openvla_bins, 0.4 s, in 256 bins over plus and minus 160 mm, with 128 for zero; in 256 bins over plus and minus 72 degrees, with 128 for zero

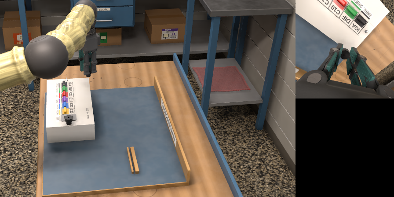R -230 -119 1789, -3 83 55, -51 -49 71, 22. Camera 1050, 4 -83 -55

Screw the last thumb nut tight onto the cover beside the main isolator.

84 127 122 130 74 93 29
